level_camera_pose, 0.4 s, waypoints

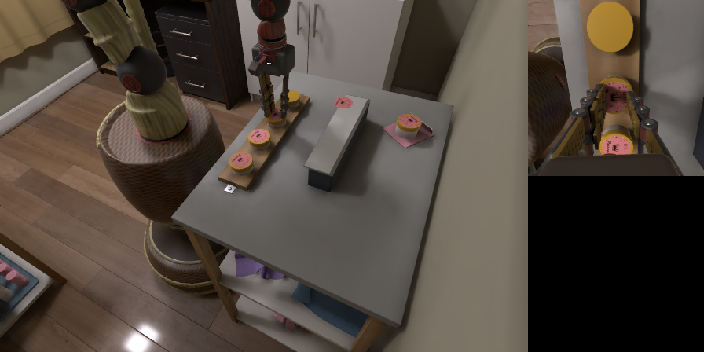R -6 536 695, 0 100 0, 88 0 -47, 30. Base. Camera 601, -6 76 65, 100 7 0
R498634424500600500588500453030 B500500500

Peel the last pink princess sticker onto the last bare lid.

R502628424501600500588499453048 B501500500
